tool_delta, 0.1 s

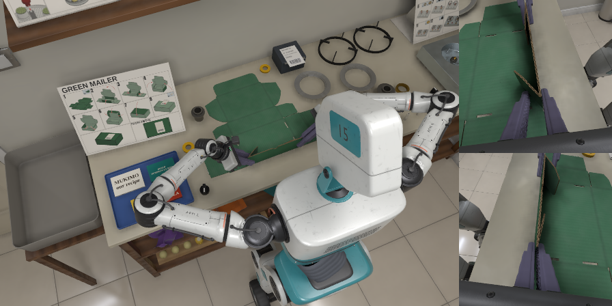R 258 1246 734, -60 77 -23, -35 0 94, 5. L 52 1246 661, 60 77 22, 35 0 -94, 23. Base. Camera 1280, -2 87 48, 100 2 0

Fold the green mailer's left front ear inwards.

R501500501500500500496 L511504508500500500477 B500500500
